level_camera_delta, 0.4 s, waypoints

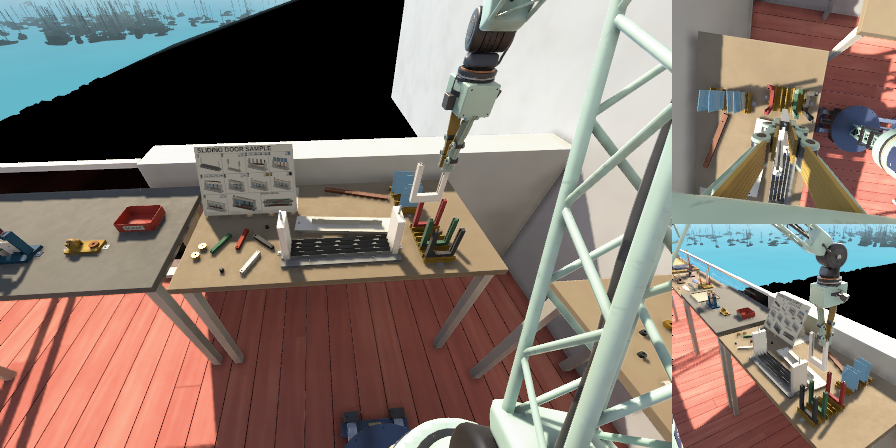R 352 420 722, 1 100 1, 7 1 -100, 15. Base. Camera 783, 0 69 72, 100 0 0

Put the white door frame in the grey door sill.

R366440473499500501485
